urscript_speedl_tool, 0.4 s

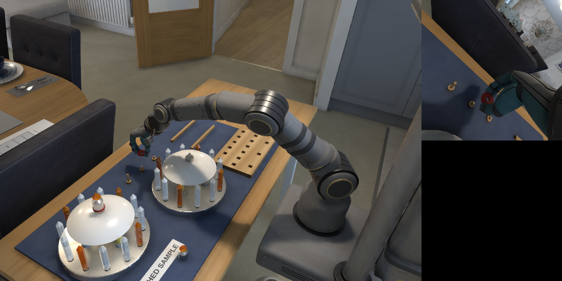R -201 691 877, 0 100 0, -85 0 53, 23, tips 13 21 105, 20 56 105, 6 57 105. Base. Camera 1607, 2 59 81, 100 -4 0

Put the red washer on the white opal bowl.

speedl(in_tool([-0.010, -0.115, -0.182, -0.01, 0.00, -0.02]), a=5)
rq_move(229)
set_thumb([0.002, 0.002, -0.002])
set_index([0.000, 0.000, 0.000])
set_middle([0.000, 0.000, 0.000])
set_base([0.000, 0.000, 0.000])
